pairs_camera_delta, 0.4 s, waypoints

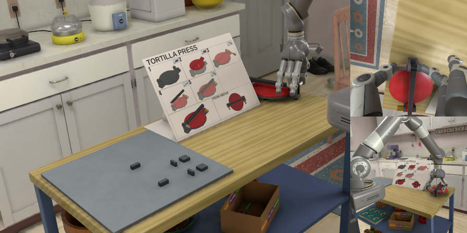R 477 -131 1884, 12 93 35, -63 35 -70, 57, tips 0 -41 173, 30 104 172, 0 39 175, -30 99 175. Camera 734, -8 -91 -40

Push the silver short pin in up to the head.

position x=-2 y=+0 z=+1 rotation rx=-5.7 ry=+4.0 rz=-7.1 grip=-17 thumb thumb_x=+0 thumb_y=+9 thumb_z=-2 index index_x=+0 index_y=-4 index_z=+2 middle middle_x=+0 middle_y=-18 middle_z=-5 ring ring_x=+0 ring_y=-2 ring_z=+1
